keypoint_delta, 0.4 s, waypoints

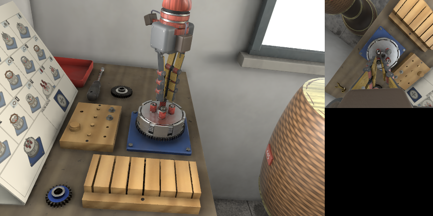R 42 321 566, 0 100 0, -72 0 -69, 14. Base. Camera 1256, 6 55 84, 99 -12 0

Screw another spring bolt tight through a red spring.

R500501501487500490511500506 B500500500
